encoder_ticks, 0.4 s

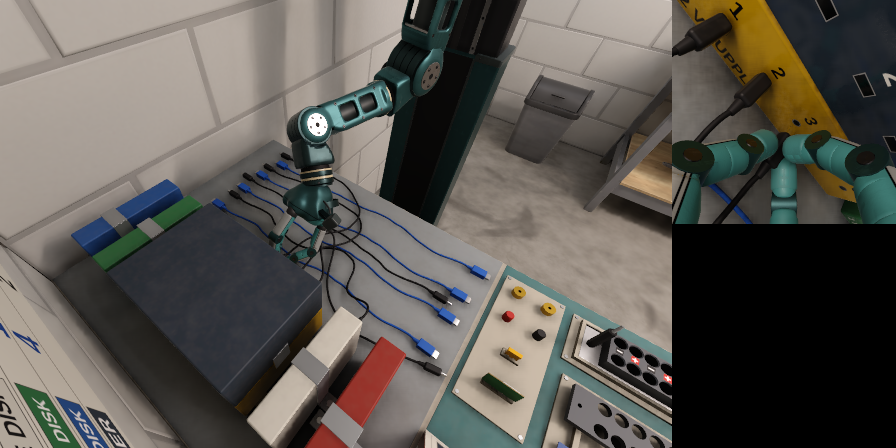R joints 15 1 88 40 -73 29, 527 -34 46, 75 -7 -66, 24 -90 38, 8, tips 0 -14 152, 7 4 150, -12 7 153. Torso joints 771. Base. Camera 740 236 542, -53 -36 -77, -59 81 3
2223,2058,3048,2499,1212,2377,8,0,-14,152,7,4,150,-12,7,153,771,0,0,2048

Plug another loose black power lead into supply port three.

2218,2075,3030,2499,1216,2380,0,0,-10,150,6,4,150,-6,3,150,771,0,0,2048
